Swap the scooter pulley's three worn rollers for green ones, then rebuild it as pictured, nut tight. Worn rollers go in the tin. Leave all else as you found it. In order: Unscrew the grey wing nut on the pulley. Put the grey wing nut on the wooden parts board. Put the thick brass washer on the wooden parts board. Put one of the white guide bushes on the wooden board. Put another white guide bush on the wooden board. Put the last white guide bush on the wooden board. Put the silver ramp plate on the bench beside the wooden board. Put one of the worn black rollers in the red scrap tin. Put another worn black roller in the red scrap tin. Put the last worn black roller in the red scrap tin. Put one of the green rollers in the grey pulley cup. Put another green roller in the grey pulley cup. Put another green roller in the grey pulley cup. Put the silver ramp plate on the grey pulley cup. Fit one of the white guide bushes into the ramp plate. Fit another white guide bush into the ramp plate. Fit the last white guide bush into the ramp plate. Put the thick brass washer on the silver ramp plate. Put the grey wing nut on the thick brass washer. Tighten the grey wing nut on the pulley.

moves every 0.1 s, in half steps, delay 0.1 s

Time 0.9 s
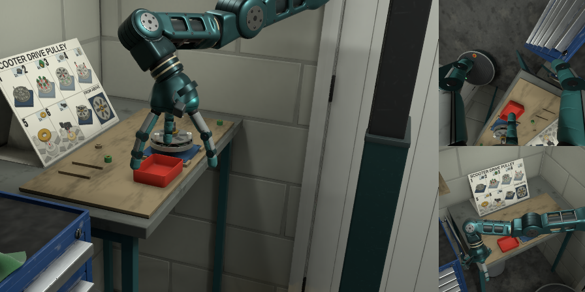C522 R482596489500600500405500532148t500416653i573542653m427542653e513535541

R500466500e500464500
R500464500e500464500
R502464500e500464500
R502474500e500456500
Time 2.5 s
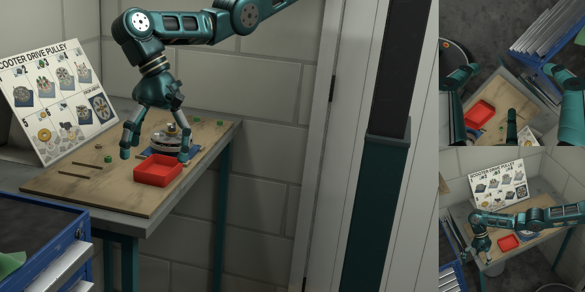C522 R468600498484596479401483497120t500431653i559534653m441534653e511535549

R472530522481442528500t500505500i497498500m503498500
R479520519485444527500t500501501i491495501m509495501
R484516521487444528500t500498500i499500500m501500500
R490512522489444528500t500500499i500500499m500500499
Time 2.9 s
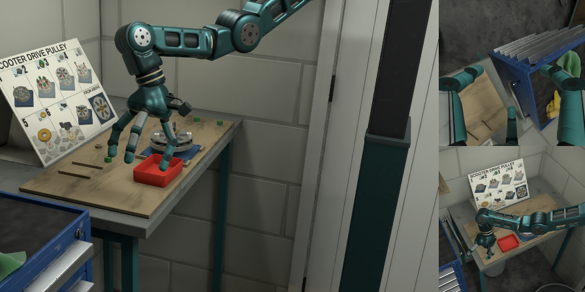C522 R462606502479588458417461461109t500435653i553531653m447531653e513546556

R496506526491444529500t500510500i488493500m512493500
R500504533495442528500t500501499i500500499m500500499
R502502542499440529500t500499500
R501500552505440528500
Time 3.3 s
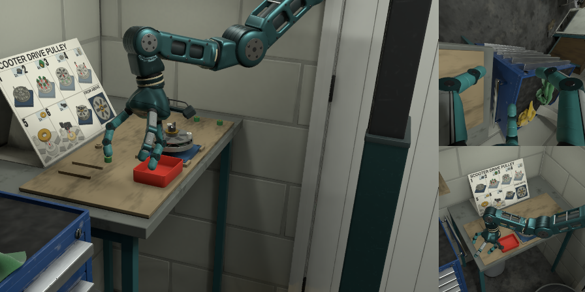C522 R461607508483581444450444434101t500438653i550529653m450529653e517556563

R500500564510442527500t500499500
R500500581516444527500
R501500595520446526500
R499500609526450521500
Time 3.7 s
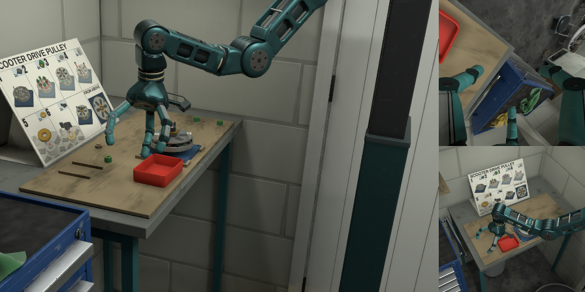C522 R461607524490583445495445417109t500436653i554531652m446531652e522564570

R499498617529458518500
R501498620532468512500
R505496619531476508500
R507494619532482504500
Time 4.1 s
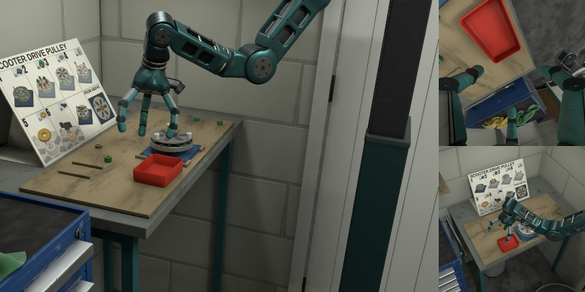C522 R461607550494592462526465410109t500436653i554531652m446531652e526570579

R511494620531486502500
R515492619529490499500
R520492618530494497500
R521490611528498495500
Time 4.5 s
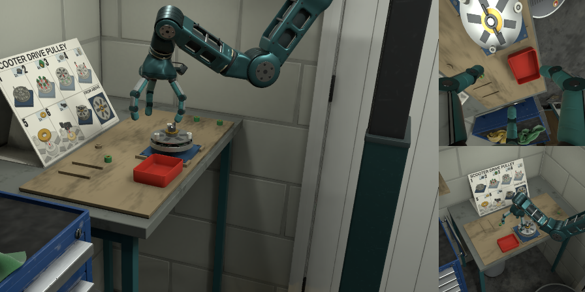C522 R464605576495598482535485407109t500436653i554531652m446531652e530574586

R523490597524502494500
R521492573518502494500
R516494550514502495500
R508496525
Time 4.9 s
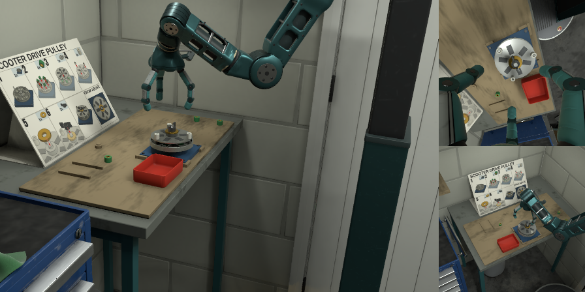C522 R468604596499600498534498406109t500436653i554531652m446531652e532576591

R500500506502500499500
hold
R499500498
hold
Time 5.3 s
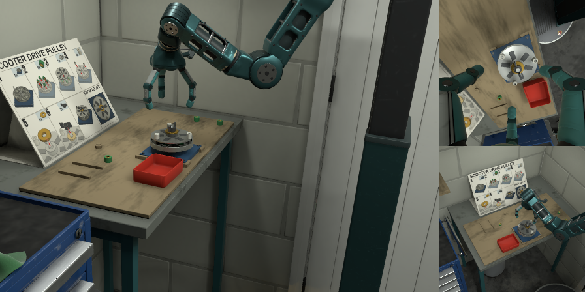C522 R469603598500600500534500406109t500436653i554531652m446531652e532576592

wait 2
R501500502 B500500501
B500500502
R500500502 B500500503
R500500502500502500500 B500500504
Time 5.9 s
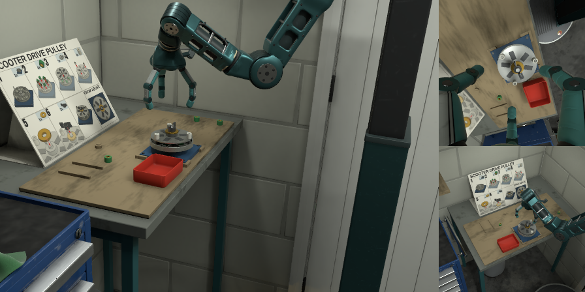C522 R469603598500600500534500406109t500436653i554531652m446531652e533576591

R501500504 B500500505
R500500506 B500500505
R500500508500502500500 B500500506
R500500508 B500500507
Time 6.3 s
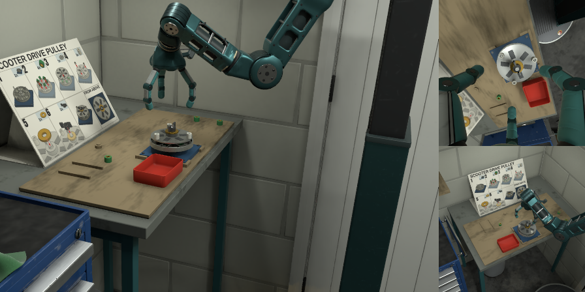C522 R469603597500600500534500406109t500436653i554531652m446531652e533576591

R501500511500502500500 B500500508
R501500513500502500500 B500500509
R501500513500504500500 B500500510
R501500513500504500500 B500500511
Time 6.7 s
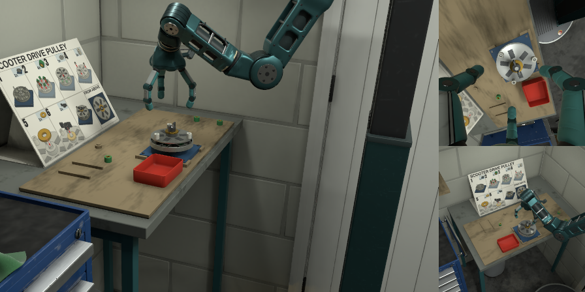C522 R469603597500600500535500406109t500436653i554531652m446531652e533576591

R500500516500504500500 B500500511
R501500519500504500500 B500500512
R501500519500504500500 B500500513
R501500519500504500500 B500500514
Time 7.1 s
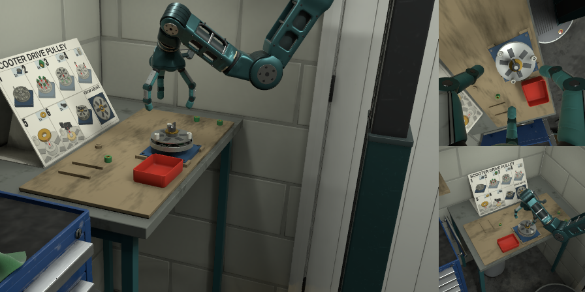C522 R469603596500600500535500406109t500436653i554531652m446531652e533576590

R500500523500506500500 B500500514
R500500525500506500500 B500500515
R500500523502506500500 B500500516
R502500525502506500500 B500500517
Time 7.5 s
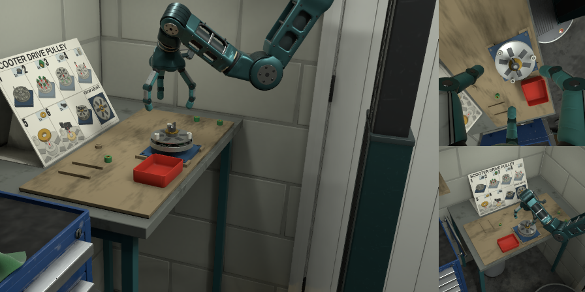C522 R469603595500600499536499407109t500436653i554531652m446531652e532576589

R501500527500506500500 B500500517
R501500527500506500500 B500500517
R501498529500506500500 B500500518
R502500532500508500500 B500500519
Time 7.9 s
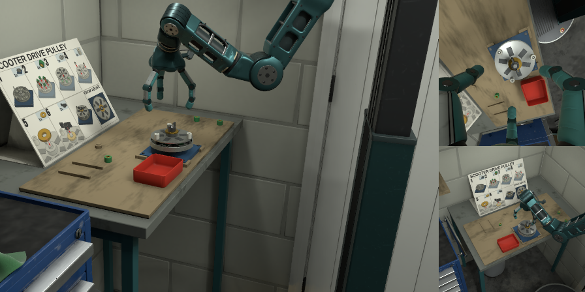C522 R469603595500600500536500407109t500436653i554531652m446531652e533577588

R502500532500508500500 B500500520
R502500532500506500500 B500500520
R500500531500506500500 B500500521
R502500533500508500500 B500500521
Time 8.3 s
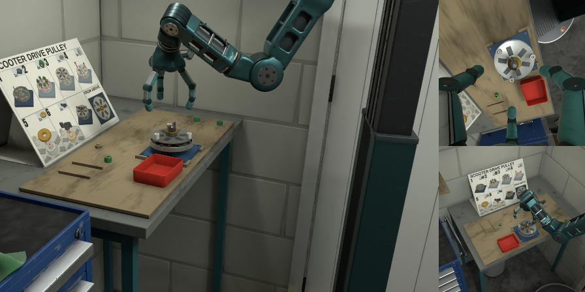C522 R469603594500600499537500407109t500436653i554531652m446531652e533577588

R501500535500510500500 B500500522
R501500537502510500500 B500500522
R501500535502508500500 B500500523
R501500537500508498500 B500500523
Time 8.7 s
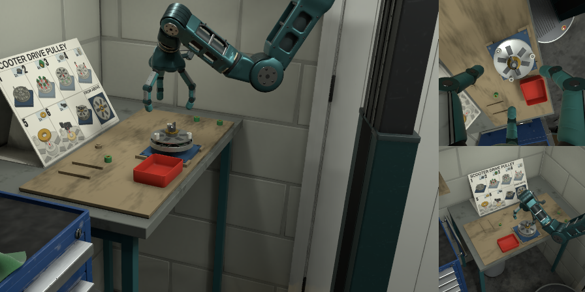C522 R469603594500600500537500407109t500436653i554531652m446531652e533577587

R501498537500508498500 B500500523
R503498538500510500500 B500500523
R502500540500510500500 B500500524
R502500540500510500500 B500500525
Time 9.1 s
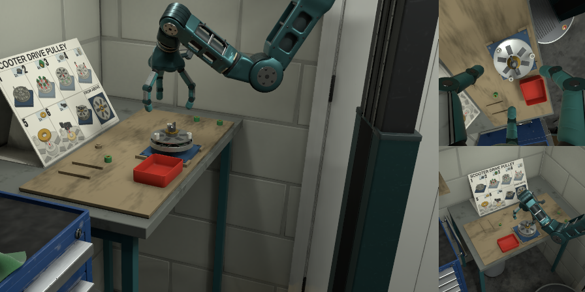C522 R469603593500600500537500407109t500436653i554531652m446531652e533577586

R502500540500508500500 B500500525
R502500542502510500500 B500500525
R502500542502510500500 B500500525
R502500542500510500500 B500500525
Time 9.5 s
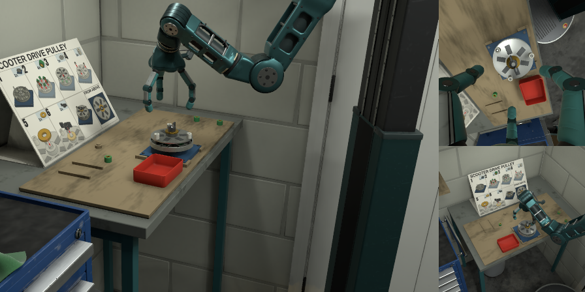C522 R469603593500600500537500407109t500436653i554531652m446531652e533577585

R501500544500510500500 B500500525
R501500544500510500500 B500500525
R499500543500510500500 B500500525
R499500543502510500500 B500500526
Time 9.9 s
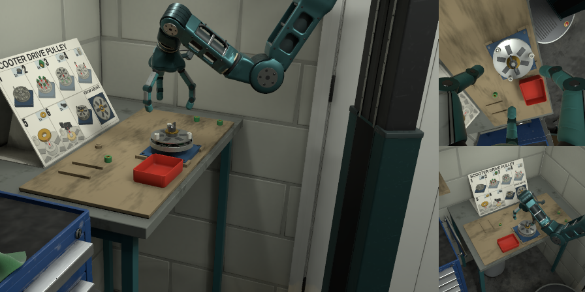C522 R469603593500600500537499407109t500436653i554531652m446531652e533577584

R502500542502510500500 B500500526
R504500542500510500500 B500500525
R501500544500510500500 B500500525
R501500544500510500500 B500500525
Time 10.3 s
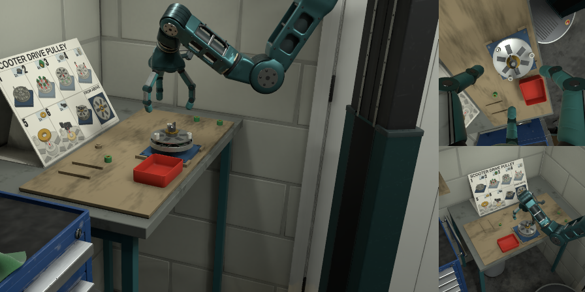C522 R469603593500600500537500407109t500436653i554531652m446531652e533577583

R501500544500510500500 B500500525
R502500542500510500500 B500500525
R502500542502510500500 B500500525
R502500542502510500500 B500500524
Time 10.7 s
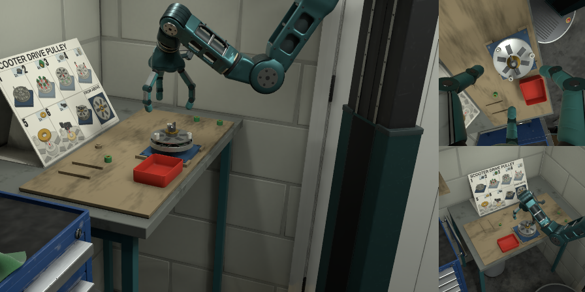C522 R469603593500600499537499407109t500436653i554531652m446531652e533577582

R502500542500510500500 B500500524
R502498542500510500500 B500500524
R502500542500510500500 B500500524
R502500542500510500500 B500500524
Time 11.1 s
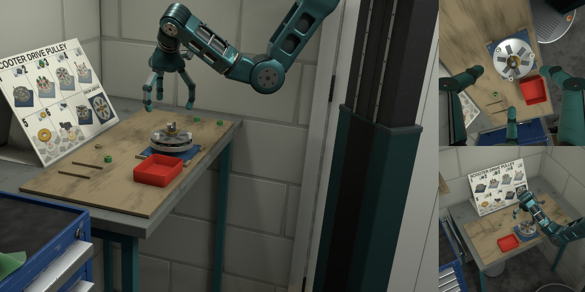C522 R469603593500600500537500407109t500436653i554531652m446531652e533577581

R500500539500510500500 B500500523
R500500539502508500500 B500500522
R502500540502508500500 B500500522
R503500538500510500500 B500500522
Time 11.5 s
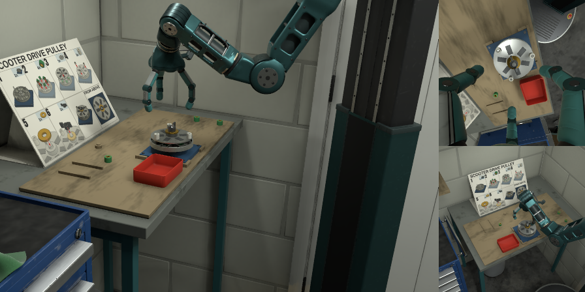C522 R469603594500600500537500407109t500436653i554531652m446531652e534576580

R501500537500510500500 B500500521
R501500537500508500500 B500500521
R501498535500508500500 B500500520
R501498535500508500500 B500500520
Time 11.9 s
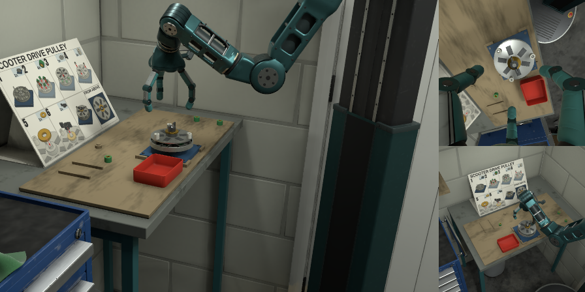C522 R469603594500600500537500407109t500436653i554531652m446531652e534576580

R501500535502508500500 B500500519
R502500533502508500500 B500500519
R502500532500508500500 B500500518
R502500532500508500500 B500500517
